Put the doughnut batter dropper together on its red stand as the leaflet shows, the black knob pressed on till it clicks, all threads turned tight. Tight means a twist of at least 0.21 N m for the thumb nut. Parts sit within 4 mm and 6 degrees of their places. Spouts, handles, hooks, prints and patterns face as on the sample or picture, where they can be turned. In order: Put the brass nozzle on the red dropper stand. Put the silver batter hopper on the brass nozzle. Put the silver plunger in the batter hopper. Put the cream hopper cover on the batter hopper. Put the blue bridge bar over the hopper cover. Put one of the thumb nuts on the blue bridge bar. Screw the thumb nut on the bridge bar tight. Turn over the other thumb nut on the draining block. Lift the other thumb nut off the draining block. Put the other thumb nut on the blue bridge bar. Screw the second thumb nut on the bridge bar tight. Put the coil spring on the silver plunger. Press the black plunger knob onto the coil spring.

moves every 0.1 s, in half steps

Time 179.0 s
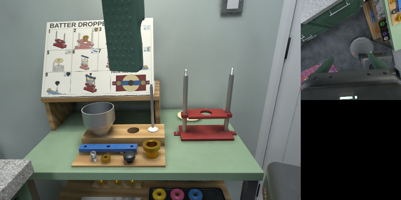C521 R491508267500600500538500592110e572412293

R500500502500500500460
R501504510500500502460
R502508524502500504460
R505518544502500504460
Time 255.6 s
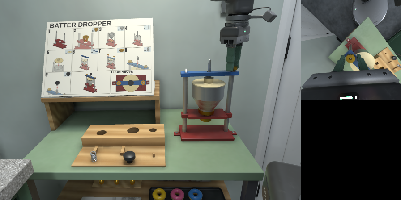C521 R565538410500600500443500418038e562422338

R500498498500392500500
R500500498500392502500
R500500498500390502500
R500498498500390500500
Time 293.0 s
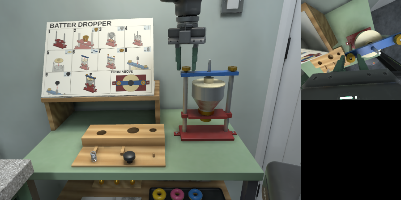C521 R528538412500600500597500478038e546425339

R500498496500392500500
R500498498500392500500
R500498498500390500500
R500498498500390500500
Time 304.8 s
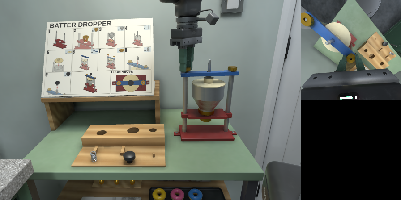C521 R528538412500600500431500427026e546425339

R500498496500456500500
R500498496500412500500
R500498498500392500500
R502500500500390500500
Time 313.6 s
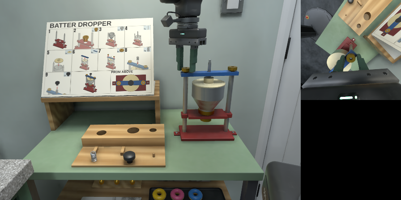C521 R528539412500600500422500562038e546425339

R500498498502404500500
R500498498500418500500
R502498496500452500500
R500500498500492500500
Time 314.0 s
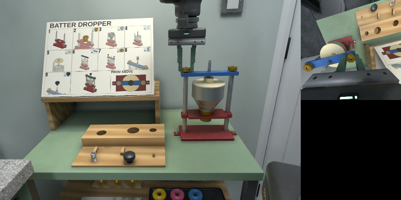C521 R528539412500600500402500520026e546425339

R500500498500544500490
R500500496500588500500
R500500496502606500500
R500500496502608500500
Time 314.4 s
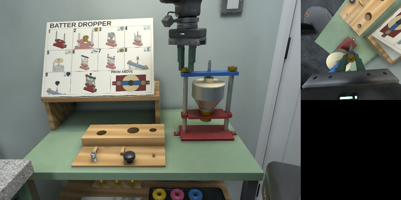C521 R528539412500600500433500574026e546425339

R500500496500608500500
R500500496500610500500
R500500496500610500500
R500498496500610500500
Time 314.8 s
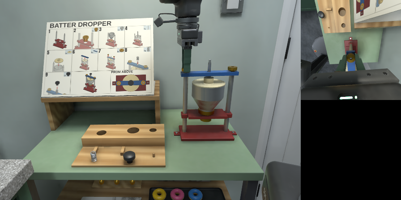C521 R528539412500600500510500600026e546425339

R500498496500608500500
R500498496500608500500
R500498496500610500500
R500498496500602500500
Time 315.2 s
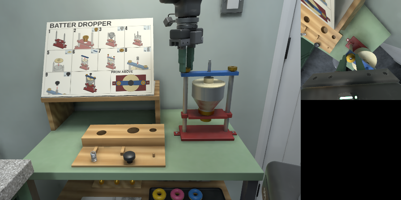C521 R528539412500600500580500560026e546425339

R500498496500562500500
R500498496500522500500
hold
hold
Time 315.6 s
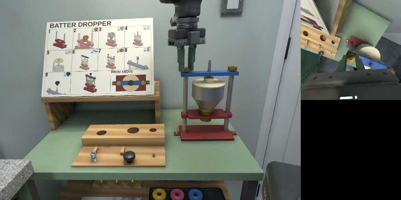C521 R528539412500600500590500544026e546425339

R500498496500526500500
R500498496500554500500
R500498496500564500500
R500498496500566500500
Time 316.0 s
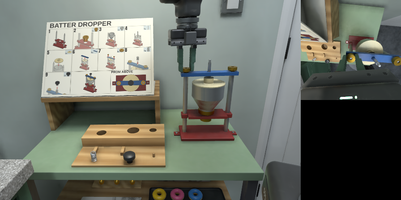C521 R528539412500600500600500507026e546425339

R500498496500566500500
R500498496502566500500
R500498496502566500500
R500498496500564500500
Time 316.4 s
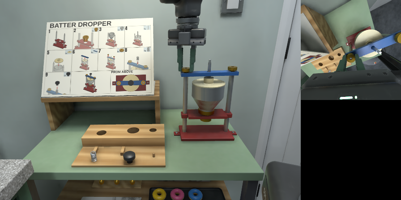C521 R528539412500600500591500458026e546425339

R500498496500564500500
R500498496500566500500
R500498496500566500500
R500498498500566500500
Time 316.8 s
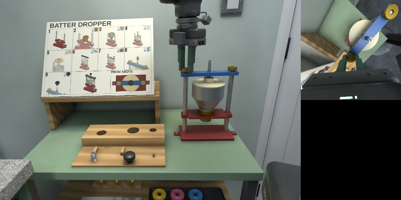C521 R528539412500600500561500421026e546425339

R502498498500568500500
R502498498500478500500
hold
hold
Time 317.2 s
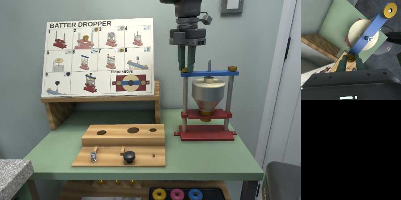C521 R528539412500600500563500422026e546425339

hold
hold
R500498498500544500500
R500498498500588500500
R500498498502598500500
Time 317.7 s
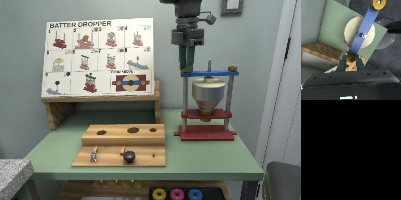C521 R528539412500600500537500407027e546425339

R502498498502584500515
R502498498500550500500
R500498498500518500500
R500498498
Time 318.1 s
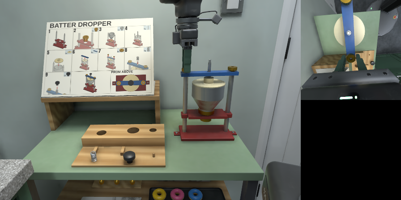C521 R528539412501600500498500400032e546425339

hold
hold
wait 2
R500484498
R500466496500494500500
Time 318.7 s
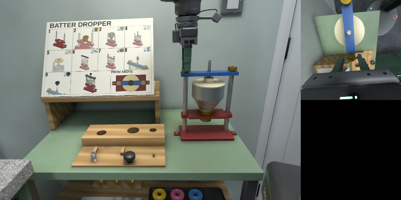C521 R528536412501600500498500400042e546425338

R497454492500474498500
R489452487502452494494
R473456478505440492500
R456464465505434492500
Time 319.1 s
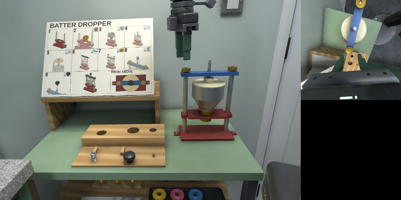C521 R525528409504600503529501404042e547422332

R439478454505434492500
R428492445505434492500
R428506443506434494500
R430516445506434494500
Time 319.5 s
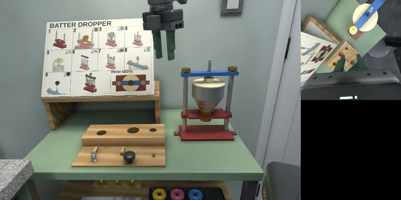C521 R510526399507599510572502431036e544420323

R431524449506434494500
R431534451506434494500
R431544453508434499500
R431552455508432503500
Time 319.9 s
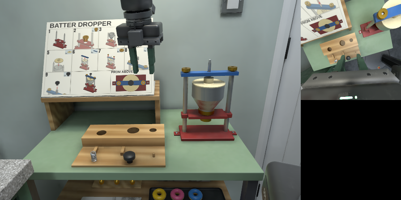C521 R492535387502598519598501481036e537421319

R431560457508432503500
R433568457508434503500
R435576459508438505500
R438578464508442505500
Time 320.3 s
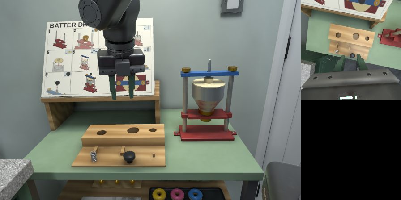C521 R479548379492597523597502525036e527425320

R440582466508440505500
R440584470508438505500
R444582474508436505500
R451578481508434505500
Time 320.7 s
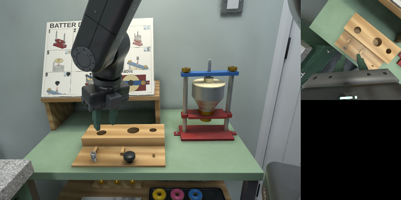C521 R465567373479595522574501567036e512434324

R461568487508440505500
R470556494506446506500
R480540497504460506500
R488526499502474504500
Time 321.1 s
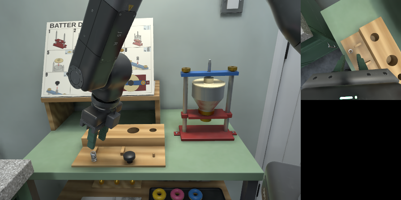C521 R458580371468593515543500590036e504443329

R496512500
R500502500500496500500
hold
hold
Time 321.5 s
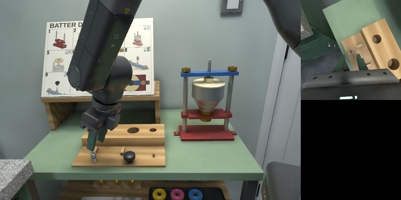C521 R457582372466593514537500593036e503444330

R498510502
R492524503
R486538505
R485544507
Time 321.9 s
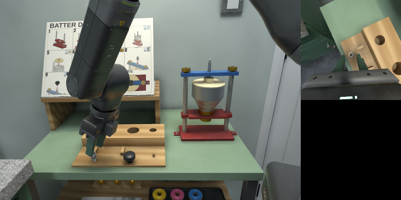C521 R455587372467593514537500593036e500448332

R488538505500500500500
R492526503
R496512500
hold
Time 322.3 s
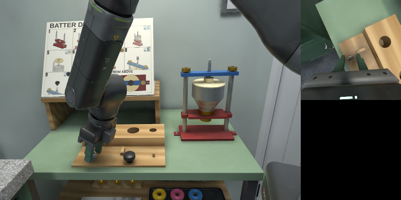C521 R453593374467593514537500593036e496454334

hold
R502498500500500500473
hold
hold
hold
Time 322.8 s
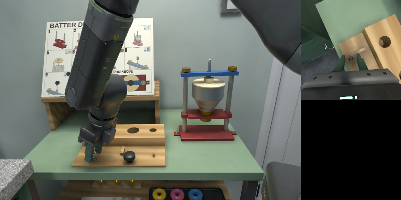C521 R453593374467593514537500593032e496454334

hold
hold
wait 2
R502482498500502500500
R506462500500506500500
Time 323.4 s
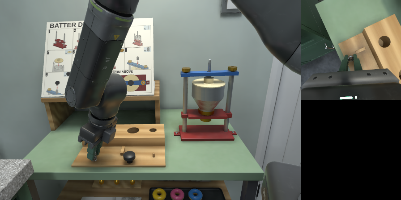C521 R453593374467593514538500593015e496453334

R520440507500514500500
R535424514500522500500
R551416522500524500500
R560416524500520500500
